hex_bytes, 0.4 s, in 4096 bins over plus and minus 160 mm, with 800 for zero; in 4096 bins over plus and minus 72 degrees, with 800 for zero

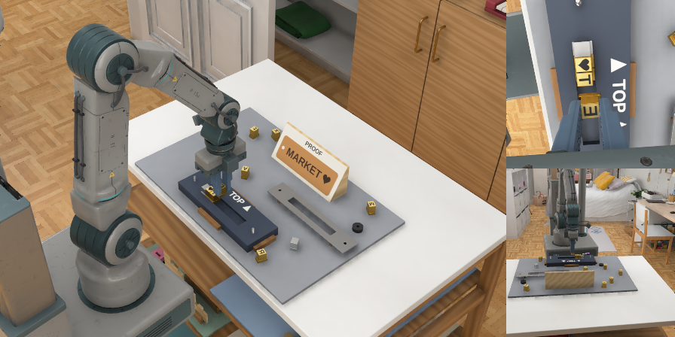R -70 1134 1227, 0 100 0, 77 0 64, 17. Camera 1218, 0 66 75, 100 0 0

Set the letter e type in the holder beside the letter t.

7F87DD88C7F67FC80BFFF
